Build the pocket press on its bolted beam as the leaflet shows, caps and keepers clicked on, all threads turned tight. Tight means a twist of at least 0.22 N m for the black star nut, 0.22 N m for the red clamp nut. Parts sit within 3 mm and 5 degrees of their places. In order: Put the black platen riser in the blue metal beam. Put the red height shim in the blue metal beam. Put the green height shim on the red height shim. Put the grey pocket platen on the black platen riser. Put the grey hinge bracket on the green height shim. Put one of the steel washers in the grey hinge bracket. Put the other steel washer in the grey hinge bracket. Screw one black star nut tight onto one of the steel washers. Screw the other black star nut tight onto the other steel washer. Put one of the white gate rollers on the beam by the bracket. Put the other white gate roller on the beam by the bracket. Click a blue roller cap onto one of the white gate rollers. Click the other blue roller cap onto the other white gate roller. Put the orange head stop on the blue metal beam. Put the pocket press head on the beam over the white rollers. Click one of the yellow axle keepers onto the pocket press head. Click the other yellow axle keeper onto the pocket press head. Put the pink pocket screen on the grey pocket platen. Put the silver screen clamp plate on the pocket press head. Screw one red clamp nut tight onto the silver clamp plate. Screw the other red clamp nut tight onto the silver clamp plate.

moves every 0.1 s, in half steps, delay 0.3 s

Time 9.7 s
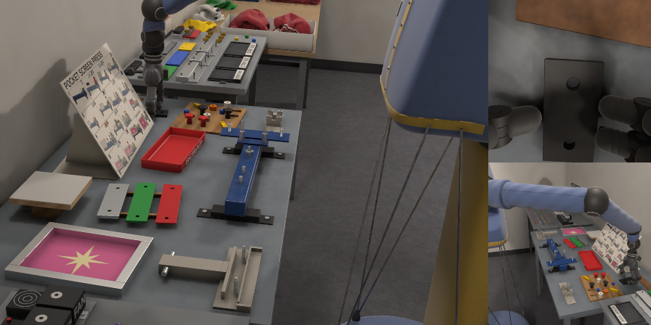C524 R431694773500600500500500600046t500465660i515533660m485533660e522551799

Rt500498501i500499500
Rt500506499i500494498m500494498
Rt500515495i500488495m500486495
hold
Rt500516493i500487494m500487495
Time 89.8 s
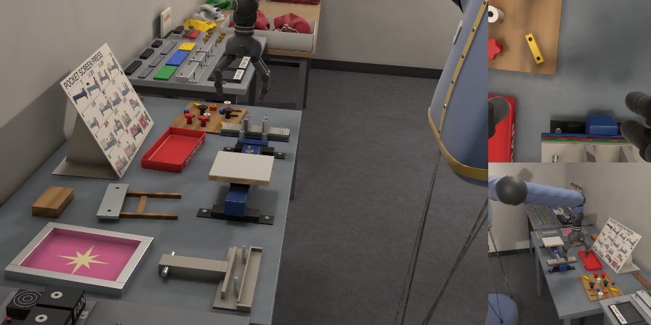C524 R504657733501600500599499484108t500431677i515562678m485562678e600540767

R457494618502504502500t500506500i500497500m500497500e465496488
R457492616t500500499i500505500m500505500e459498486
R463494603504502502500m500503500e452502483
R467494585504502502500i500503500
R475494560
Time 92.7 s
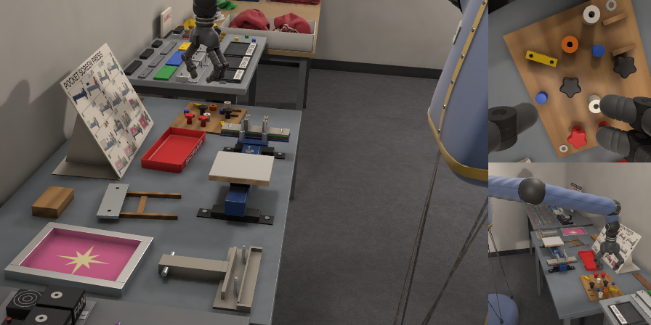C524 R472663771501600501578500437049t500462664i515533662m485533662e575544757

R447552432500562502500t500506500i500495500m500495500
R451548434500556500500t500510500i500496500m500496500
R459540447500548500500t500502499i500498499m500498499
R474532465500532502500t500506496i500493497m500493497
R490526483500516502500t500504500i500499500m500499500e478520480
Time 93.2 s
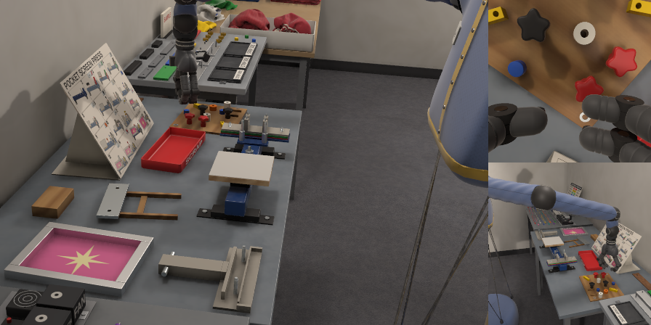C524 R457678753500600500532500405026t500470659i515519660m485519660e560555748

R501512494i500501501m500501501
Rt500500501i500502501m500502501
R502498496t500505497i500496498m500496498
Rt500502500i500501500m500501500
hold
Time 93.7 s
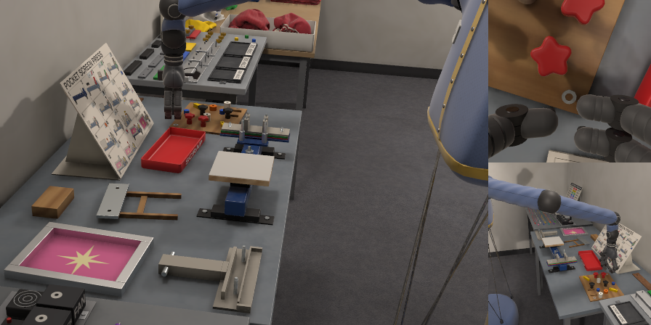C524 R451686745501600500507500400014t500479658i515516659m485516659e553561742

hold
hold
hold
R502494498
R502494500
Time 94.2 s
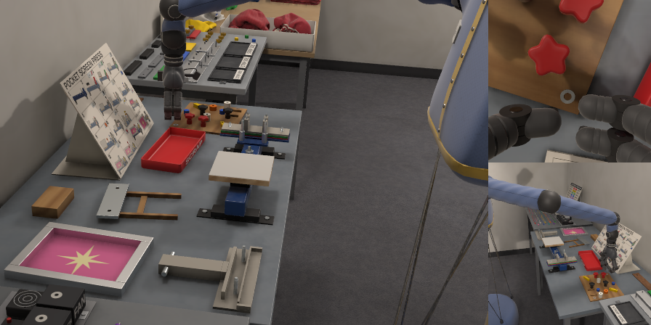C524 R451687745500600500507500400014t500481658i515517660m485517660e553561742

hold
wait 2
R502506498
R504516500
R504524500
R502524500
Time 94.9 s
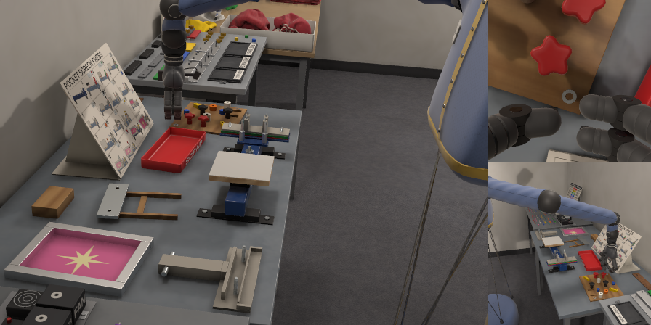C524 R451686746500600500507500400014t500481658i515517660m485517660e553561742

R502520498
R502514498
hold
R502498496
hold
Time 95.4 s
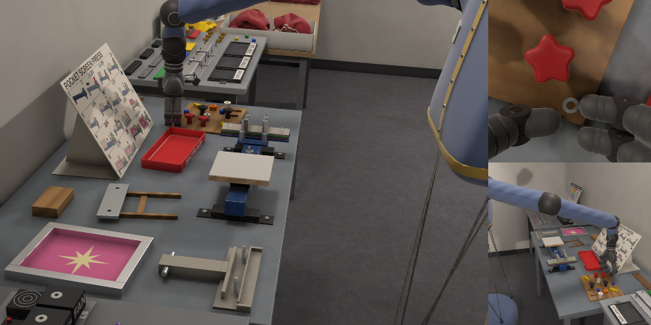C524 R451693746500600500507500400014t500481658i515517660m485517660e552564741

R502496498
hold
R502498498
hold
hold
Rt500504500i500496500m500496500
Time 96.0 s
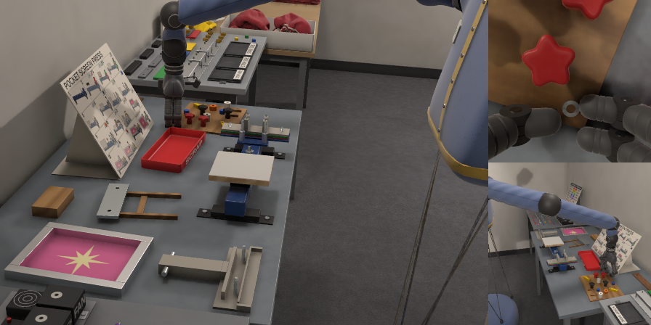C524 R451694746500600500507500400014t500481658i515517660m485517660e552565741

hold
Rt500504500i500496500m500495500
Rt500504500i500496500m500495500
Rt500499500i500501500m500495500
Rm500495500
Rt500500499i500499499m500501500
